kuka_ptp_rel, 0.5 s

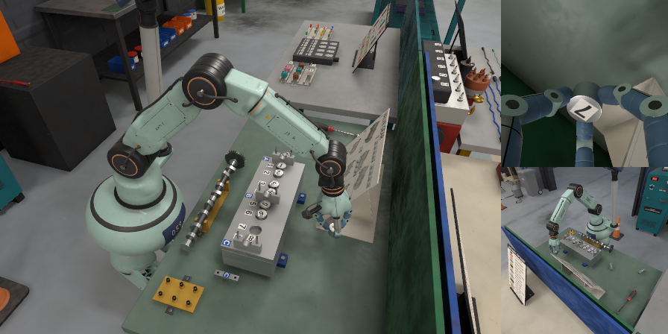R joints -4 31 87 -3 43 -103, 582 35 151, 18 -1 -98, -32 94 -7, 30, tips 0 -22 146, 20 12 146, -19 12 146. Torso joints 266. Base. Camera 572 -630 945, -26 70 -66, 94 33 -2

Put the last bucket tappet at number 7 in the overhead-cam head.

PTP_REL {A1 -1.00, A2 -7.81, A3 10.01, A4 -5.54, A5 1.03, A6 25.40}
GRIP(14.8)
